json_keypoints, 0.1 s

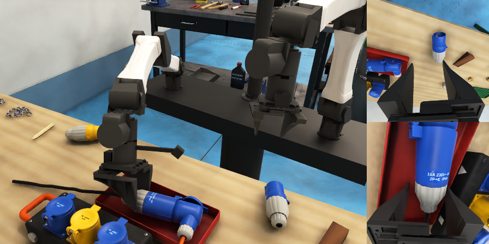R 590 1 35, 34 20 -92, 88 29 38, 68. L 356 207 186, 20 6 -98, -46 89 -4, 56. Camera 979 402 578, -70 -50 -51, -58 81 0
{"right": {"points": [549.2, -22.4, 145.9, 551.2, -11.5, 18.6, 628.5, 13.7, 52.4]}, "left": {"points": [332.4, 199.4, 303.8, 338.6, 240.5, 185.0, 373.8, 173.3, 187.8]}}

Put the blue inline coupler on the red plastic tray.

{"right": {"points": [539.8, -26.8, 172.3, 541.4, -16.1, 45.0, 618.8, 9.2, 78.5]}, "left": {"points": [332.7, 199.2, 303.9, 338.8, 240.4, 185.1, 373.9, 173.2, 187.8]}}
